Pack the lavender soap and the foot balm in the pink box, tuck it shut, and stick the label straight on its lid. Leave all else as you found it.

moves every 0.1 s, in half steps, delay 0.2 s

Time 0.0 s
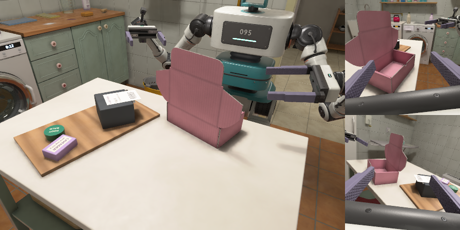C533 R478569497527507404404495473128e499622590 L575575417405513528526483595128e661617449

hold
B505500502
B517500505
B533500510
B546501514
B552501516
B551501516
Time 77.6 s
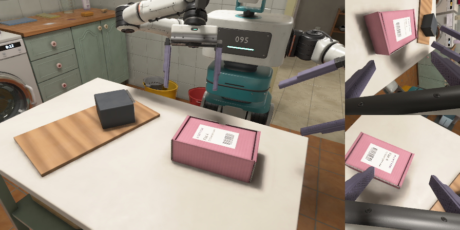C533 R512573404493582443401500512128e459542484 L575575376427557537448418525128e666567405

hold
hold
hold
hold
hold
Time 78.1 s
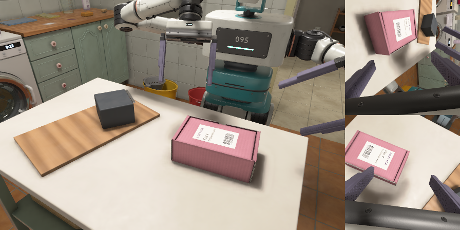C533 R511572406493582443401500513128e458542485 L575575376427557537448418525128e666567405

hold
hold
hold
hold
hold
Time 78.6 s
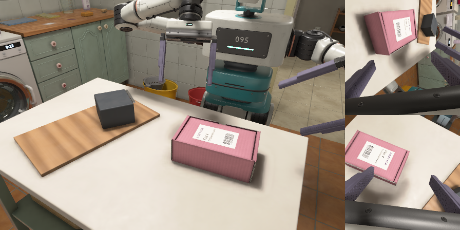C533 R511572406492582443401500513128e458542485 L575575376427557537448418525128e666567405

hold
hold
hold
hold
hold
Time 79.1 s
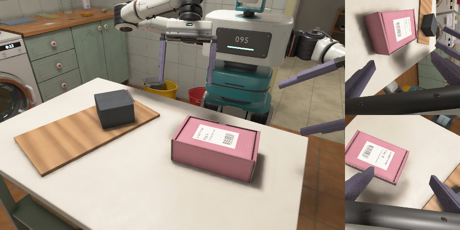C533 R511572406492582443401500513128e458542485 L575575376427557537448418525128e666567405

done
